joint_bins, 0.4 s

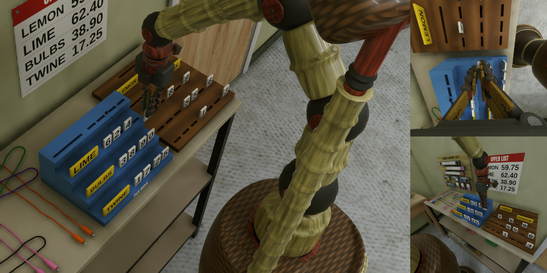R joints -3 4 34 101 -1 41 -99, 525 25 145, 0 -1 -100, -98 -22 0, 5. Torso joints 262. Camera -228 766 1302, 39 -52 -76, -66 -73 17

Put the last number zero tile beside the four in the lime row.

120 134 126 120 128 132 136 0 128
